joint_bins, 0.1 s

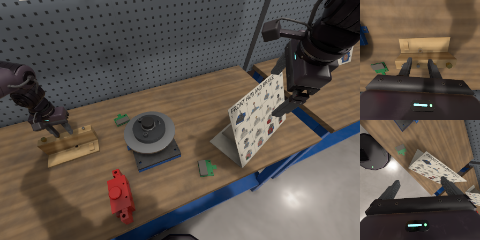R joints 154 52 -122 121 -82 27 -107, 444 -233 454, 29 0 -96, 94 -19 28, 110. L joints 89 56 -107 59 -74 8 111, 536 484 148, 0 0 -100, -28 96 0, 42. Torso joints 864. Base. Head 0 50. Camera 132 2 720, 64 0 -77, 0 -100 0

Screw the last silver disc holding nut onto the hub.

128 128 128 128 128 128 128 255 126 127 128 126 130 129 129 97 128 128 128 128 128 128
